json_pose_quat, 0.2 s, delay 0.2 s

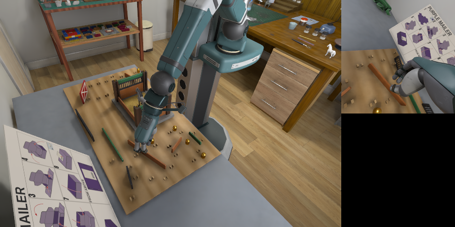R 276 -595 72, -11 3 -99, 44 -89 -8, 13, tips 15 33 124, 24 61 126, 6 61 126. Base. Camera 651 -785 653, -56 43 -70, 56 83 6
{"arm": {"position": [0.276, -0.595, 0.072], "rotation": [0.028, -0.972, -0.229, 0.051], "gripper": 0.013, "thumb": [0.015, 0.033, 0.124], "index": [0.024, 0.061, 0.126], "middle": [0.006, 0.061, 0.126]}, "base": [0.000, 0.000, 0.000]}

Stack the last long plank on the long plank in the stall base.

{"arm": {"position": [0.276, -0.596, 0.052], "index": [0.024, 0.062, 0.125]}}
